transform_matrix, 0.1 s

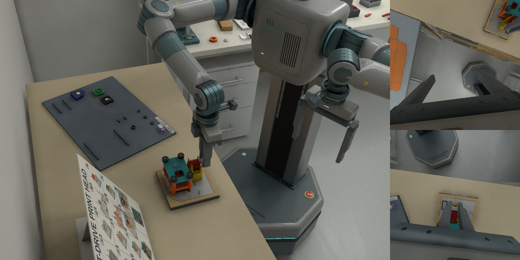R 591 61 87, -2 0 -100, 47 88 -1, 19. L 454 347 251, 0 0 -100, 0 -100 0, 128. Base. Camera 1342 647 1043, -58 -49 -66, -67 74 4
right matrix: -0.881 0.472 -0.017 0.591 0.472 0.881 0.002 0.061 0.016 -0.006 -1.000 0.087; gripper: 0.019
left matrix: 1.000 0.001 -0.003 0.454 0.001 -1.000 0.000 0.347 -0.003 0.000 -1.000 0.251; gripper: 0.128
base: 0.000 0.000 0.000

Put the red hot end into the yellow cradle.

right matrix: -0.881 0.472 -0.017 0.590 0.472 0.881 0.003 0.061 0.016 -0.005 -1.000 0.079; gripper: 0.000
left matrix: 1.000 0.001 -0.002 0.454 0.001 -1.000 0.001 0.347 -0.002 -0.001 -1.000 0.251
